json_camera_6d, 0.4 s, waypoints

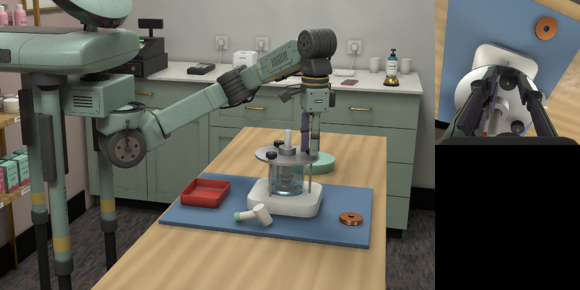R 228 4 1412, 0 96 28, 6 28 -96, 31. Base. Camera 564, 0 -96 -28
{"arm": {"position": [0.228, 0.004, 1.412], "rotation": [0.998, -0.018, 0.061, 0.064, 0.283, -0.957], "gripper": 0.031}, "base": [0.000, 0.000, 0.000]}

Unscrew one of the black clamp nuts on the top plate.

{"arm": {"position": [0.227, 0.004, 1.412], "rotation": [0.845, 0.155, -0.511, -0.534, 0.238, -0.811], "gripper": 0.031}, "base": [0.000, 0.000, 0.000]}
